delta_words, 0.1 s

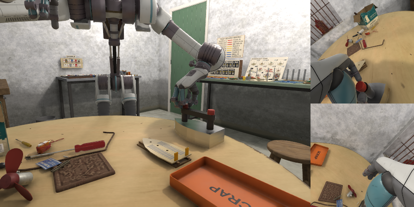R -309 -132 563, 0 100 0, 25 0 -97, 119, tips 21 -14 152, 30 130 154, 6 130 155. L 130 178 745, 2 100 0, 80 -1 60, 18, tips 24 -31 133, 26 -85 135, 9 -54 92. Base. Camera 291, 0 21 98, 100 0 0

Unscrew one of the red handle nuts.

R right 0 tipaway 0 L left 2 up 1 near 1 tipaway 1 cw 25 tipleft 1 close 1t500498500i500502500m500499501 B500500500
